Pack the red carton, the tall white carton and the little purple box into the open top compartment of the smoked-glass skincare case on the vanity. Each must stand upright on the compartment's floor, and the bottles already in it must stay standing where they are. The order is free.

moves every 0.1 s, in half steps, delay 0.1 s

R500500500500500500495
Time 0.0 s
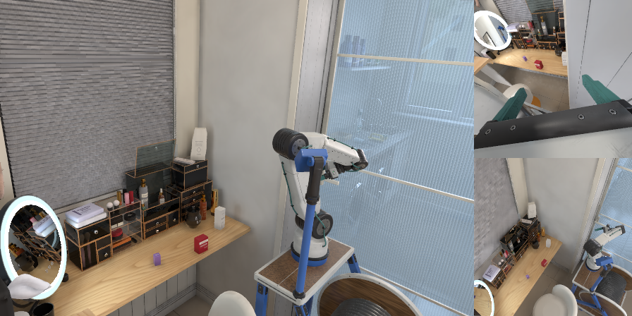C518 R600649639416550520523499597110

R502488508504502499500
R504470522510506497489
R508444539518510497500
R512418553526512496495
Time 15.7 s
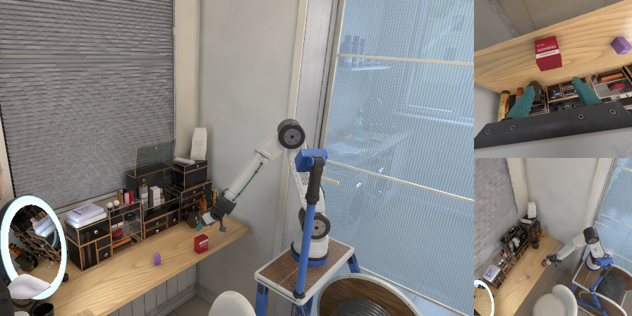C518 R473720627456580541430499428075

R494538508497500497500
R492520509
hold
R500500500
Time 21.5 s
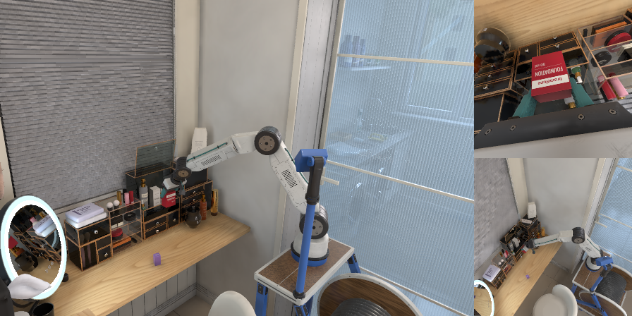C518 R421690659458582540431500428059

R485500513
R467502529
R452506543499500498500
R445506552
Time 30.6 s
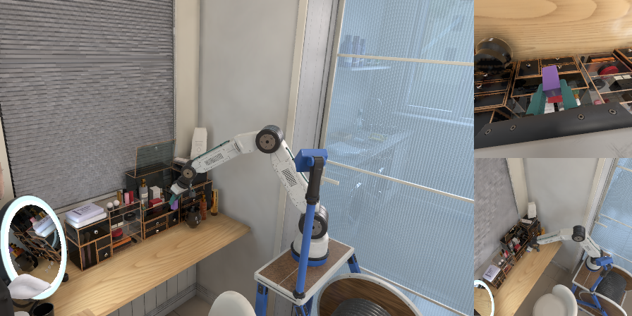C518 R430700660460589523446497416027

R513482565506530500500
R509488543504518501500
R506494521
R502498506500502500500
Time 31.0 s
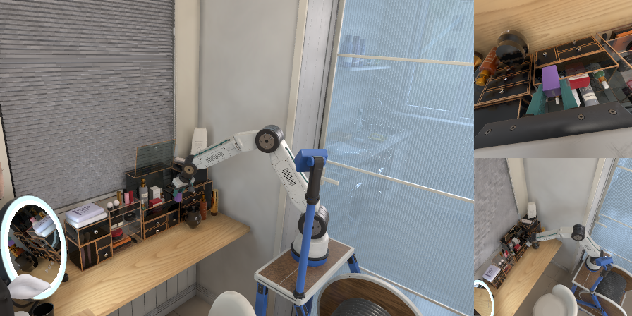C518 R432696673465587533431500427027

hold
hold
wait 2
R482500516
R462502534
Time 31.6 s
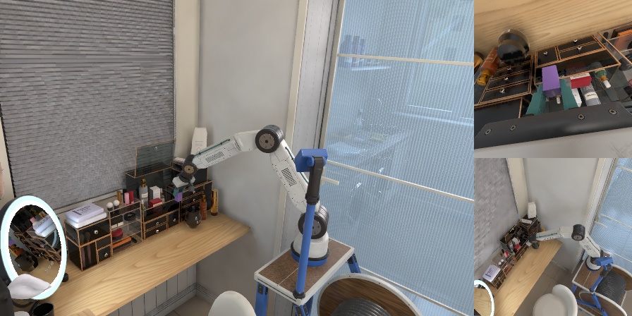C518 R432696673465588533431500428027

R447508547
R437506554
R437510556
R444514550
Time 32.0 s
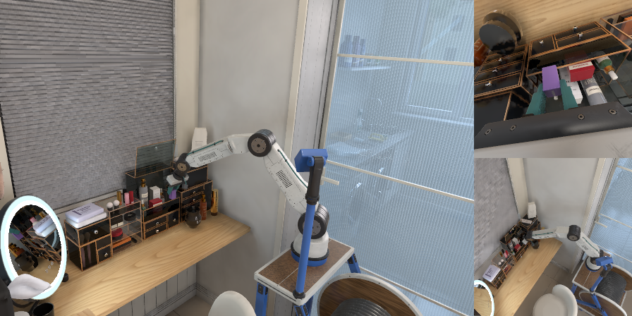C518 R421697682465588533431500428027

R462532534
R480550518
R492558509
R497560503
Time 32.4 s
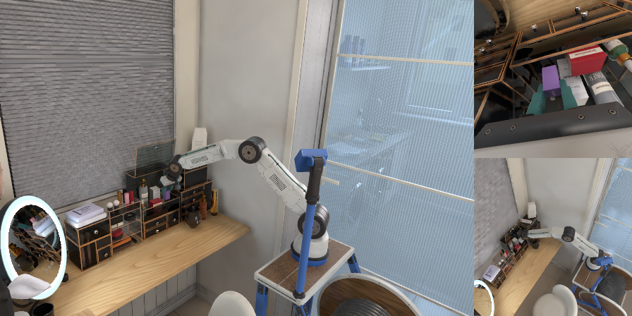C518 R412704690465588533431500428027

R499552502
R500542500
R500534500
R500528500
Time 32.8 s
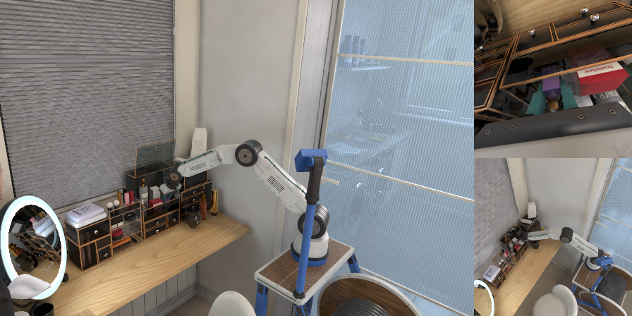C518 R412716691465587533431500428027

R500516500
hold
hold
R502500499500500500510
hold
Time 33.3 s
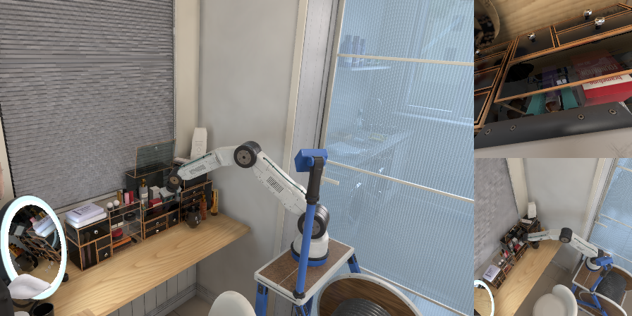C518 R412720691465587533431500428027

hold
hold
hold
hold
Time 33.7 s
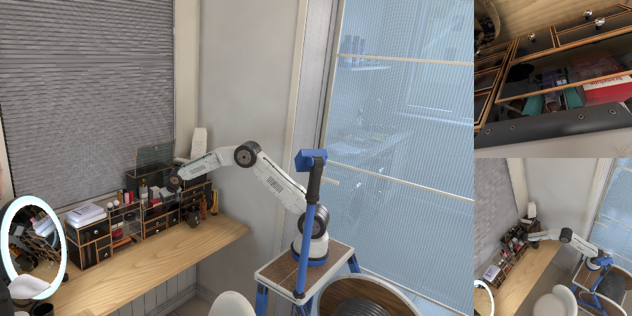C518 R412720691465587533431500428037

R499496498
R507482494
R513466488
R520450482
R524446476
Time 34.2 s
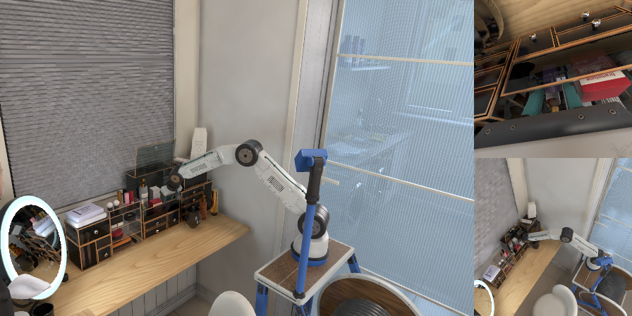C518 R413716689465587534431500428037

R526442476
R531448472500500500521
R542454460502500501500
R554462450507502504540
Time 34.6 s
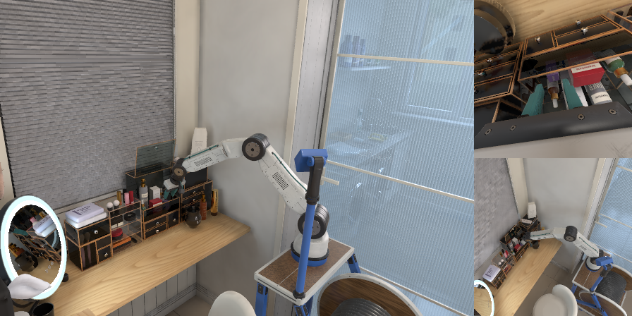C518 R419704684465587534431500428037

R564470443508502506535
R570476440506500505525
R563480444504498505500
R553482453504500505508
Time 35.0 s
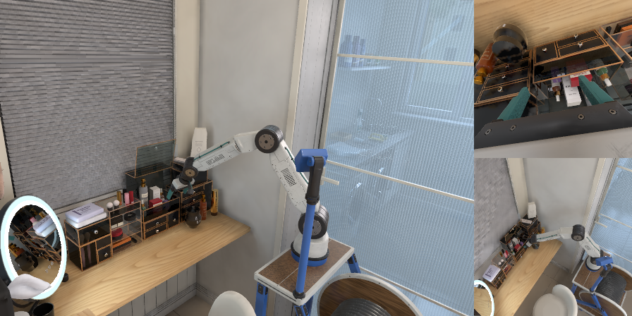C518 R433697672462584538430501428102

R540486465503500503500
R527490477
R514498490
hold
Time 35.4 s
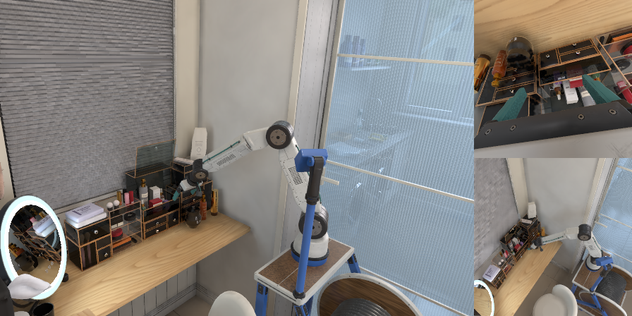C518 R442694664459582540431500428110

hold
hold
hold
hold
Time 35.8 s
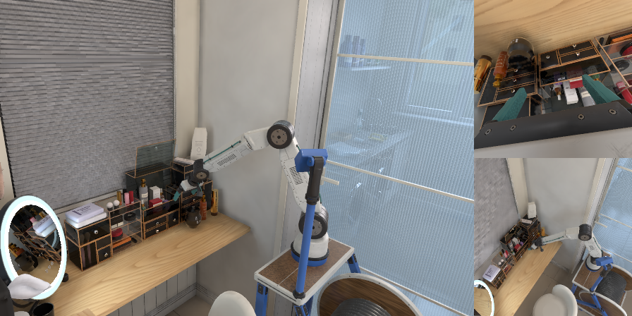C518 R442694663459582540431500428110

hold
hold
hold
hold
